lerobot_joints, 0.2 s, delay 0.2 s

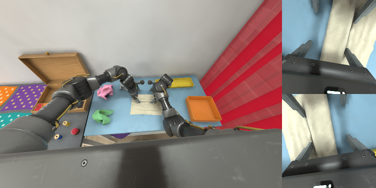R joints 23 -8 -11 85 58 -111 -128, 526 -129 18, 4 37 -93, 100 -8 0, 108. L joints 63 6 -83 65 -64 -11 45, 536 -24 19, -2 -37 -93, -100 7 -1, 108. Torso joints 766. Base. Head -5 57. Camera 120 -6 688, 54 -5 -84, -9 -100 0
{"right_j1.pos": 22.6, "right_j2.pos": -8.2, "right_j3.pos": -10.8, "right_j4.pos": 84.8, "right_j5.pos": 58.2, "right_j6.pos": -110.9, "right_j7.pos": -127.8, "right_grip.pos": 98, "left_j1.pos": 63.3, "left_j2.pos": 6.2, "left_j3.pos": -83.0, "left_j4.pos": 64.9, "left_j5.pos": -64.1, "left_j6.pos": -11.5, "left_j7.pos": 45.3, "left_grip.pos": 98, "t1.pos": 765.9, "forward.pos": 0.0, "left.pos": 0.0, "turn_left.pos": 0.0, "pan.pos": -4.9, "tilt.pos": 57.0}

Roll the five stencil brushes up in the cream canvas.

{"right_j1.pos": 22.1, "right_j2.pos": -8.0, "right_j3.pos": -11.2, "right_j4.pos": 85.5, "right_j5.pos": 58.2, "right_j6.pos": -111.1, "right_j7.pos": -127.4, "right_grip.pos": 96, "left_j1.pos": 63.0, "left_j2.pos": 6.5, "left_j3.pos": -82.9, "left_j4.pos": 66.0, "left_j5.pos": -64.2, "left_j6.pos": -12.0, "left_j7.pos": 45.8, "left_grip.pos": 93, "t1.pos": 765.9, "forward.pos": 0.0, "left.pos": 0.0, "turn_left.pos": 0.0, "pan.pos": -4.8, "tilt.pos": 57.0}
